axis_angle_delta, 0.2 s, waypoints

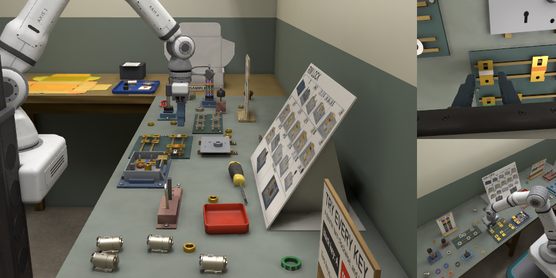R 252 -450 63, 0 1 -100, -100 2 0, 36. Base. Camera -1219 -508 452, 96 -2 -29, -2 -100 0

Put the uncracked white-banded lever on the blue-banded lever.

position: 0.2 -0.1 -0.2; rotation: -0.31 -0.95 -0.02 0.3
base: 0.0 0.0 0.0
